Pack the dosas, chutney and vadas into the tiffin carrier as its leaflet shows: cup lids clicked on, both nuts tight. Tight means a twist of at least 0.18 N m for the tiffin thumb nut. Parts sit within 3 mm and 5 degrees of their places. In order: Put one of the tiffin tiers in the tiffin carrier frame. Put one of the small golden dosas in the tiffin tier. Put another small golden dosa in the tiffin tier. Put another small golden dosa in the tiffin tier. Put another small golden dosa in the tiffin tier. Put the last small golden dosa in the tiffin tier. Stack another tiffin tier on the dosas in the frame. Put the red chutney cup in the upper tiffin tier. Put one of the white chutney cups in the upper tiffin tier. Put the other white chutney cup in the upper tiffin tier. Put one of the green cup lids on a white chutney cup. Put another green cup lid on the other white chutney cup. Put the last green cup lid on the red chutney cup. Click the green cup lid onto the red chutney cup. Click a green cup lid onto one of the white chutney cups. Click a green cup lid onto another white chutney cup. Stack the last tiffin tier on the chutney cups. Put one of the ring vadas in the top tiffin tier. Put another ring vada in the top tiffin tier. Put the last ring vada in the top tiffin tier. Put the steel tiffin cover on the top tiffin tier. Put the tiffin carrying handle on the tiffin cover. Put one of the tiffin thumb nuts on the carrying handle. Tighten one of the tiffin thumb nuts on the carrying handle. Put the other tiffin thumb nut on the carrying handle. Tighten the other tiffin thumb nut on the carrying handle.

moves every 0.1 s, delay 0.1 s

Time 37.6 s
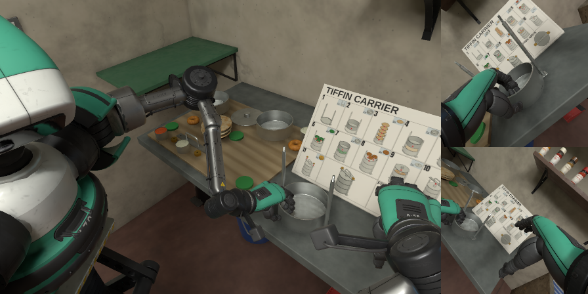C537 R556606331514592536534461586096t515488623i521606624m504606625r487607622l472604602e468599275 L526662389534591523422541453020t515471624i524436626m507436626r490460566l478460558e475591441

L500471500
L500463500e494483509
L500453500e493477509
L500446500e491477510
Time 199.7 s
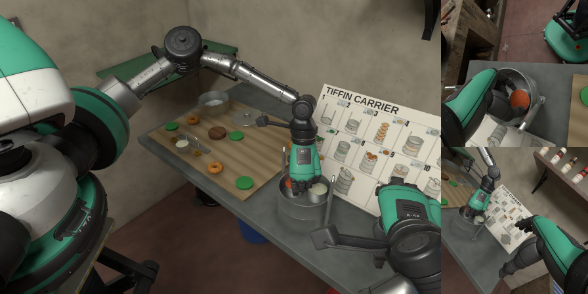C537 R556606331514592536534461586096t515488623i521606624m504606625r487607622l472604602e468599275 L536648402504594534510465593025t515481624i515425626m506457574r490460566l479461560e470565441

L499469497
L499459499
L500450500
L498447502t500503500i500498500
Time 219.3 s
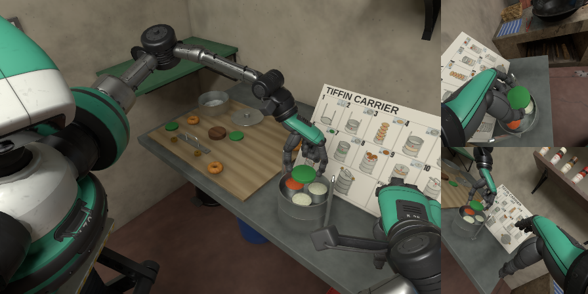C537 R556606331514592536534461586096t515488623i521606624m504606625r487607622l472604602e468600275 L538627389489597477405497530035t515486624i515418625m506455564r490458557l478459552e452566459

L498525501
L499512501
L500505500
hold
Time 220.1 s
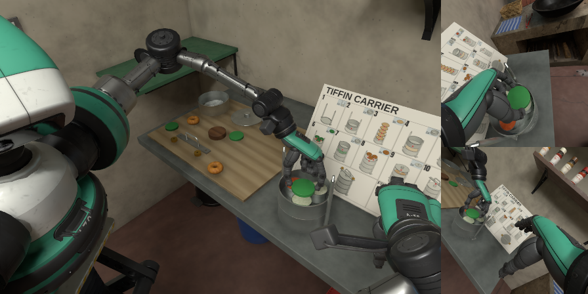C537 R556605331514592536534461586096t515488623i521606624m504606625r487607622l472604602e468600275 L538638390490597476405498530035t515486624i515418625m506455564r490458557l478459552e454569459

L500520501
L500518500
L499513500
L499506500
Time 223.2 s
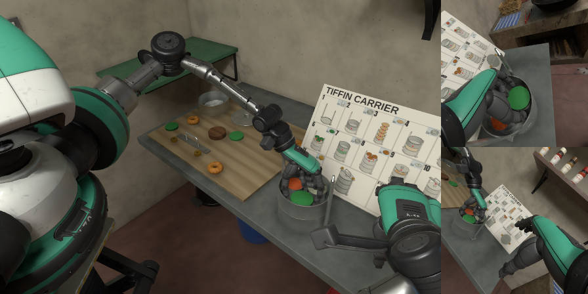C537 R556606331514592536534461586096t515488623i521606624m504606625r487607622l472604602e468600275 L538647390490597476405498530042t515492624i515414625m506457574r490460565l478461559e456571458

L500455500
L500447500
L498446503501501500500t500503500i500497500
L493456516502505498500t500505500i500496500
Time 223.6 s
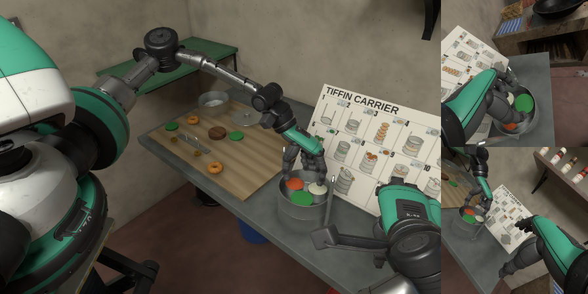C537 R556605331514592536534461586096t515488623i521606624m504606625r487607622l472604602e468599275 L538631390491597476405498530042t515492624i515414625m506457574r490460566l479461559e453568459

L487470532504509496500t500504500i500496500
L482486545505513494500
L479495551505515493500
L478501552505515493500
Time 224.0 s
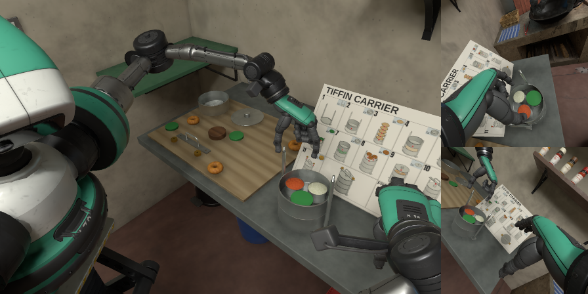C537 R556606331514592536534461586096t515488623i521606624m504606625r487607622l472604602e468600275 L534617401494598481408502540049t515496624i515410625m506457574r490460566l479461559e443572466

L479502552506515493500
L479505552507515493500
L479508552507516493500
L479514551506516494500e475534501
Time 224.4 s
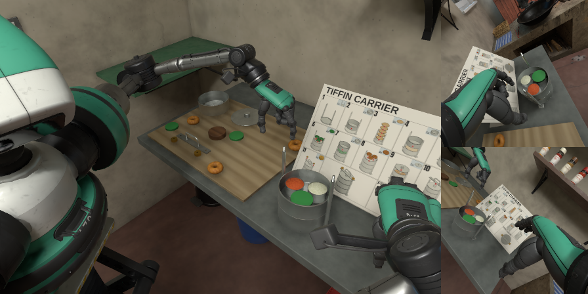C537 R556605331514592536534461586096t515488623i521606624m504606625r487607622l472604602e468600275 L525617423502599490419508559049t515497624i515410625m506457574r490460566l479461559e429591472

L480518551506515493500
L480522550507515493500
L480523549507515493500
L480525549507515494500
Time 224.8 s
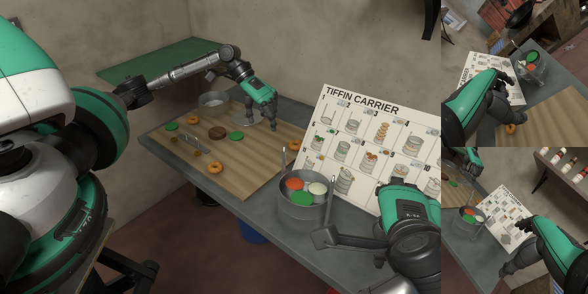C537 R556605331514592536534461586096t515488623i521606624m504606625r487607622l472604602e468600275 L517624444511599496435510575049t515497624i515410625m506457574r490460566l479461559e420605471

L480525549506515494500
L480525549506515493500
L480525549506515493500e490508497
L480526549507515493500e493503499
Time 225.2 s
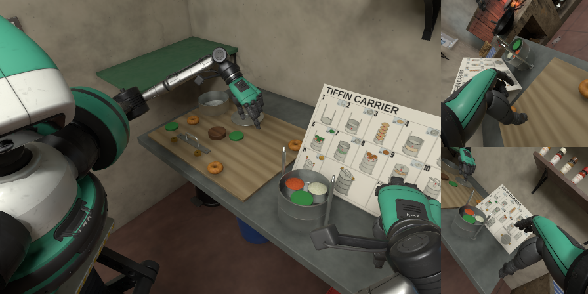C537 R556605331514592536534461586096t515488623i521606624m504606625r487607622l472604602e468600275 L509634463521598501453509588049t515497624i515410625m506457574r490460566l479461559e414614468

L480525549507515493500
L480526549507515493500
L481527547507515494500
L484532540507515494500
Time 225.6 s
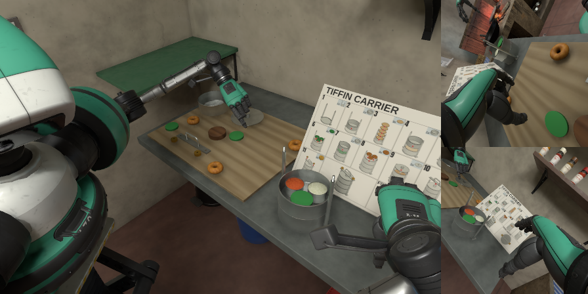C537 R556605331514592536534461586096t515488623i521606624m504606625r487607622l472604602e468600275 L501644483532595504473505596049t515497624i515410625m506457574r490460566l479461559e412615468

L487535531506514494500
L492531518505510495500
L496523508504507497500
L499512502
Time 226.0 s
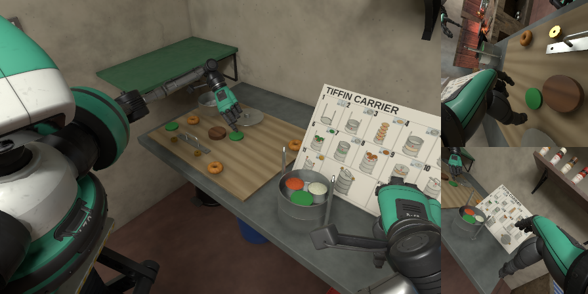C537 R556605331514592536534461586096t515488623i521606624m504606625r487607622l472604602e468600275 L496657496541591504492500600049t515497624i515410625m506457574r490460566l479461559e414615468

hold
hold
L500500500500500500500
hold
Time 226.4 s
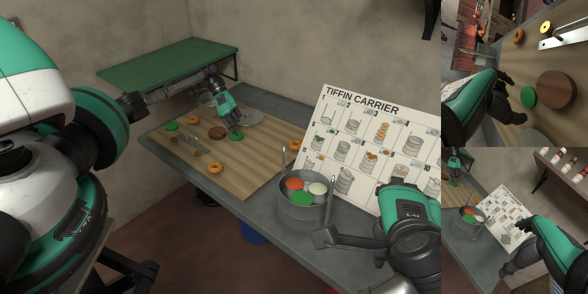C537 R556605331514592536534461586096t515488623i521606624m504606625r487607622l472604602e468600275 L496660496542591504495498600049t515497624i515410625m506457574r490460566l479461559e415616468

hold
L501506500
L502513500e501499500
L502516500
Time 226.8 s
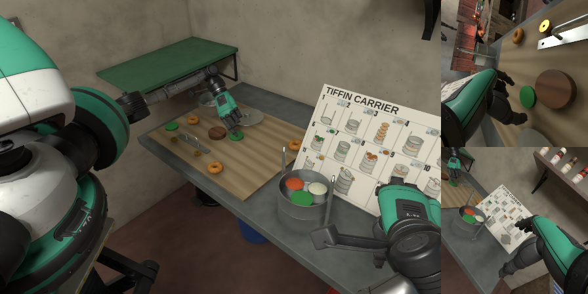C537 R556605331514592536534461586096t515488623i521606624m504606625r487607622l472604602e468600275 L497662496542591504495498600049t515497624i515410625m506457574r490460566l479461559e415616468

L501515500
L501514500
L500512500
L500507500
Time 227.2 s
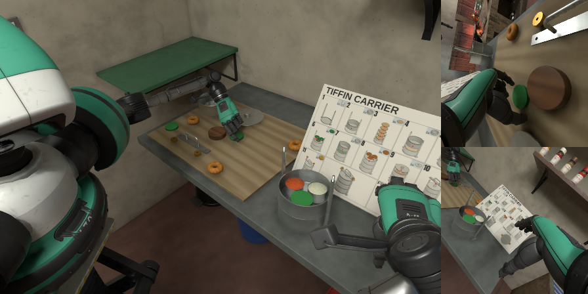C537 R556605331514592536534461586096t515488623i521606624m504606625r487607622l472604602e468600275 L497668496542591504495498600049t515497624i515410625m506457574r490460566l479461559e416616467

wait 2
Lt500497500i501503500
Lt500495500i501506500
Lt500495500
Lt500495500i500506500
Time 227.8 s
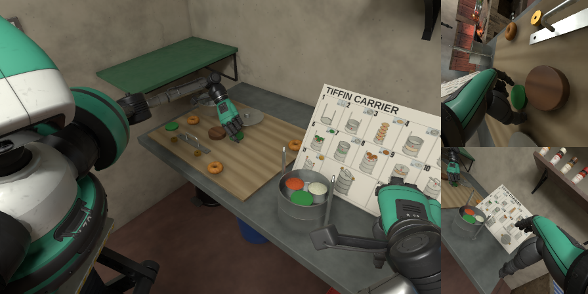C537 R556605331514592536534461586096t515488623i521606624m504606625r487607622l472604602e468600275 L497669496542591504495498600046t515494624i515410625m506457574r490460566l479461559e416617467

Lt500495500i500507500
Lt500496500
Lt500496500i501507500
Lt500497500i501506501
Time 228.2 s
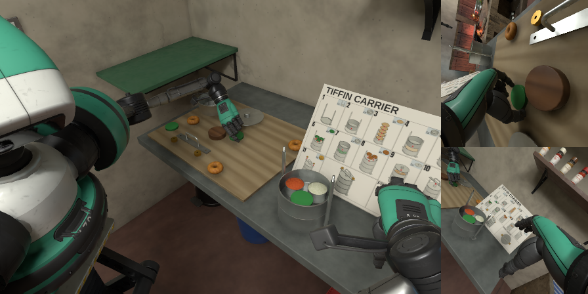C537 R556605331514592536534461586096t515488623i521606624m504606625r487607622l472604602e468600275 L497669496542591504495498600037t515488624i514416625m506457574r490460566l479461559e416617467

Lt500497500i501506501
Lt500498500i501504500
Lt500494500i501508500m500500497r500500497l500500498
Ll501500497
L499500501i502509500m500500497r500500497
L499493501t501494499m500500497r500500497l501499498
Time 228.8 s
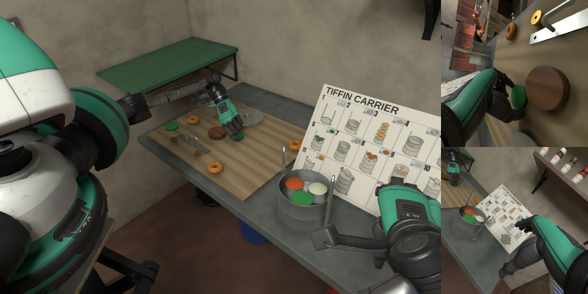C537 R556605331514592536534461586096t515488623i521606624m504606625r487607622l472604602e468600275 L497668496542590504495498600035t515486625i514417625m506457572r490460563l479461557e416617467

L500484500m500500497r500500497l500500498
L501468499i500507499m500500497r500500497l500500498
L502457496m500500497r500499497l500500498
L507455486500499500500
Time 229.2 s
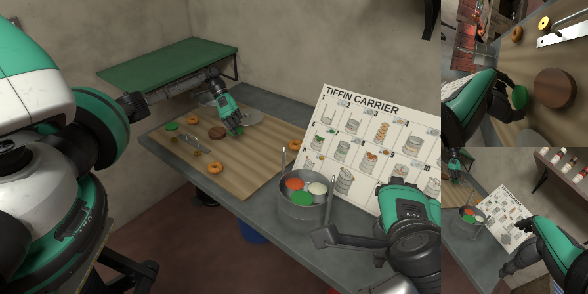C537 R556605331514592536534461586096t515488623i521606624m504606625r487607622l472604602e468600275 L497660496542591504495498600035t515487624i515419625m506457568r490460560l479461554e415616468

L513461473t501492500m500499497l500499499e496495502
L519468463500499500500e497497501
L522473458500498500500r500499499l500499499e500498501
L523476456e504497501
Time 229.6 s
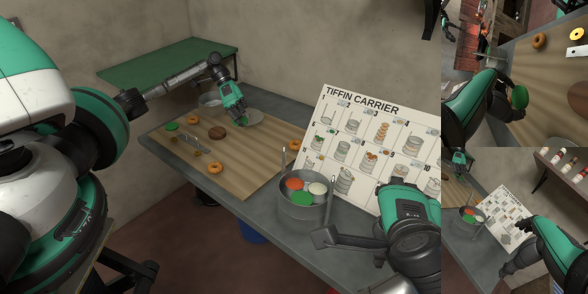C537 R556605331514592536534461586096t515488623i521606624m504606625r487607622l472604602e468600275 L503645485542591505494497600035t516487625i515419625m506456565r490459558l478460553e414613469

L523476455499498499500
L523476456
L523477456499498499500
L524476456
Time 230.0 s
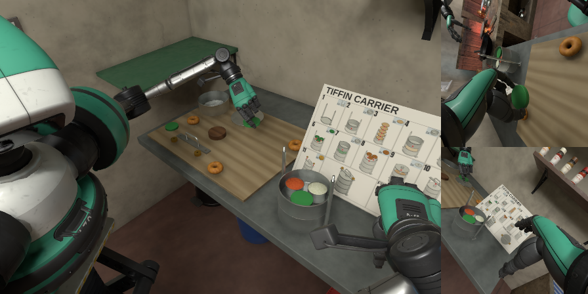C537 R556605331514592536534461586096t515488623i521606624m504606625r487607622l472604602e468600275 L513635467542591506491497600035t516487625i515419625m506456564r490458558l478459552e416612469

L524476455500498500500
L523476455
L523477455499498499500
L523478456
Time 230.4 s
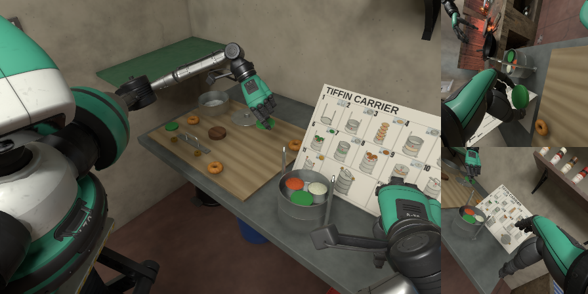C537 R556606331514592536534461586096t515488623i521606624m504606625r487607622l472604602e468600275 L523625449541591508489497599035t516487625i515419625m506456564r490458558l478459552e423604471

L524480455499499499500
L525485454
L525490453500499499500
L526495453e529453487
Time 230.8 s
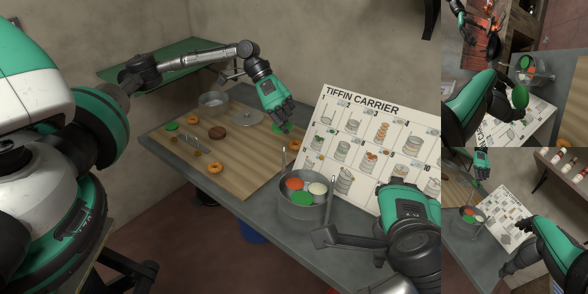C537 R556605331514592536534461586096t515488623i521606624m504606625r487607622l472604602e468600275 L533618430541591508487497599035t516487625i515419625m506456564r490458558l478459552e432588471

L526498452e531459482
L526500452e534467478
L526501453e533471475
L523511458
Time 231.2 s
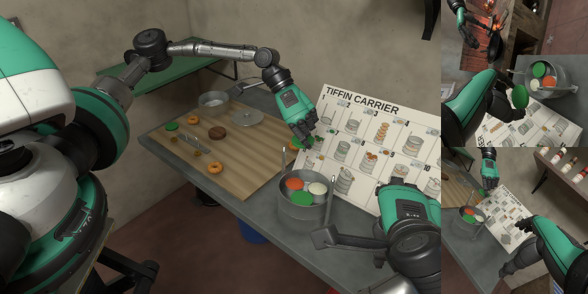C537 R556606331514592536534461586096t515488623i521606624m504606625r487607622l472604602e468600275 L543618410541591508487497599035t516487625i515419625m506456564r490458558l478459552e445570464

L519523466
L512535481
L505540494
L501534501
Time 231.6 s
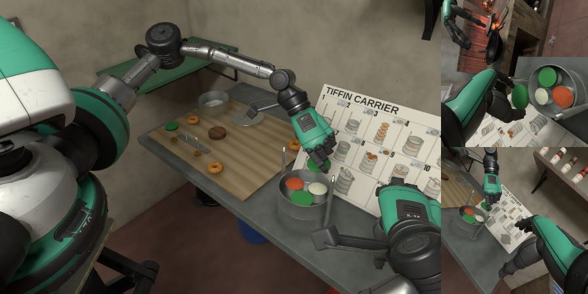C537 R556606331514592536534461586096t515488623i521606624m504606625r487607622l472604602e468600275 L549628398541591508487497599035t516487625i515419625m506456564r490458558l478459552e456565456

L500523502
L500510501
hold
L500500500
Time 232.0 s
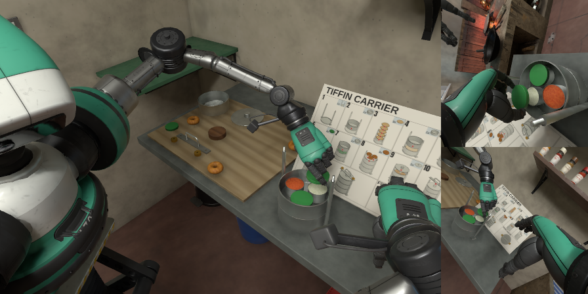C537 R556605331514592536534461586096t515488623i521606624m504606625r487607622l472604602e468600275 L550637398542590508487498599035t516487625i515419625m506456564r490458558l478459552e458568456

hold
L500501500
L501504500
L502509500
L501515500
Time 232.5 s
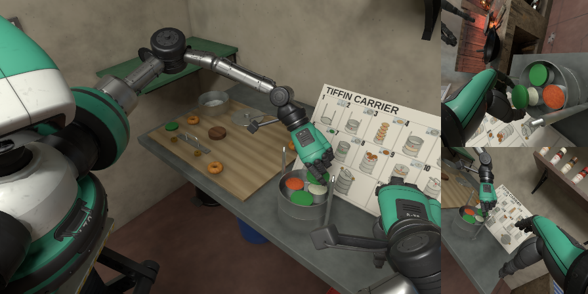C537 R556605331514592536534461586096t515488623i521606624m504606625r487607622l472604602e468600275 L550638398542590508487498599035t516487625i515419625m506456564r490458558l478459552e458569455

L500518500
L500517500t499493499r499499500
L500512500
L500506500
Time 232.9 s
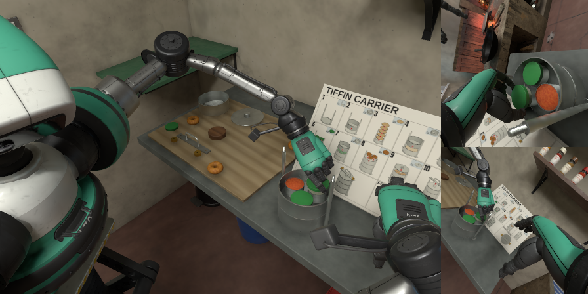C537 R556606331514592536534461586096t515488623i521606624m504606625r487607622l472604602e468600275 L550644398542590508487498599035t516487625i515419625m506456564r490458557l478459552e460571455

hold
hold
hold
L499502499
L499504499
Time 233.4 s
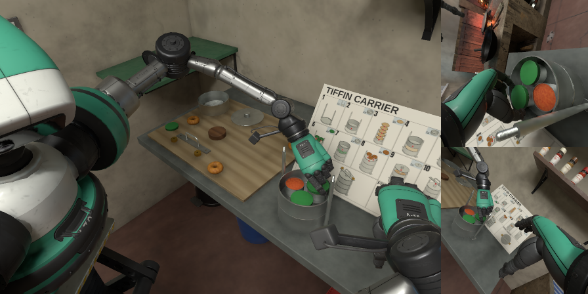C537 R556605331514592536534461586096t515488623i521606624m504606625r487607622l472604602e468600275 L550646398542590508487498599035t515487624i515419625m506456564r490458558l478459552e460572455

L499505499
L500504500
L500503500t502493500
Lt501495500i500505500
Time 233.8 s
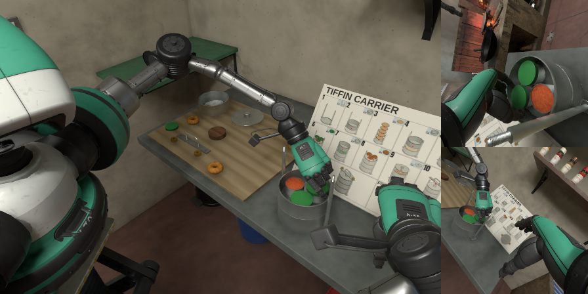C537 R556605331514592536534461586096t515488623i521606624m504606625r487607622l472604602e468600275 L550648398542590508487498599035t515487624i515419625m506456564r490458558l478459552e461572455

Lt500498500i500502500
Lt499500500i500499500
Lt499501500i500499500
Lt499502500i500498500
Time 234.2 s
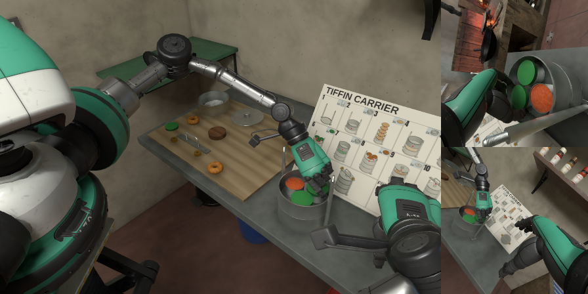C537 R556605331514592536534461586096t515488623i521606624m504606625r487607622l472604602e468600275 L550648398542590508487498599036t515488625i514418625m506456564r490458558l478459552e461572454

Lt500503500i500498500
Lt500503500i500497500
Lt500503500m500501504r500501502l500501502
Lm500500506r500502504l501502503
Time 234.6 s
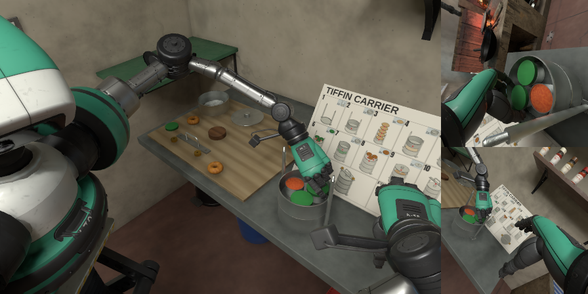C537 R556605331514592536534461586096t515488623i521606624m504606625r487607622l472604602e468600275 L550648398542590508487498599041t515491625i514415625m506456565r490458558l478459552e461572454

Li501500500m500501507r500501503l501501505
Lm500500505r500500502
Lm500500504r500500502l500500503
Lr500500502
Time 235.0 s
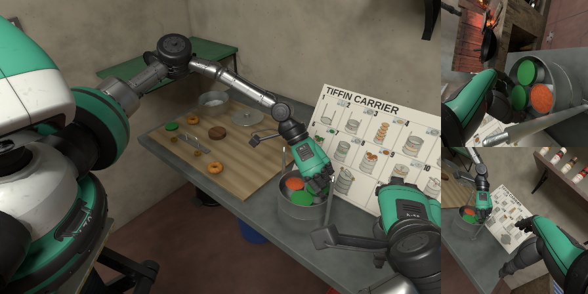C537 R556605331514592536534461586096t515488623i521606624m504606625r487607622l472604602e468600275 L550648398542590508487498599042t515492625i515414625m506457572r490459562l479461557e461572454

L499498500r500500502l500500502
L499491500r500500502
L500481500r500500502
L500467500
L500456500r500501501
